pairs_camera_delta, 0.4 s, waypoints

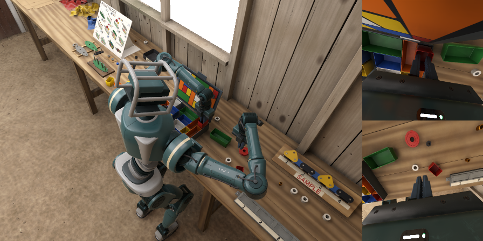R 300 129 1318, 0 64 77, 69 56 -47, 4. L 130 0 1542, -1 64 77, 68 57 -47, 13. Base. Camera 1274, 1 -64 -77

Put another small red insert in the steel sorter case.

R: position x=+0 y=+0 z=+0 grip=+3 | L: position x=+0 y=+5 z=+6 rotation rx=+0.0 ry=+0.0 rz=-0.1 grip=+3 | base forward=+0 left=+0 turn_left=+0.0
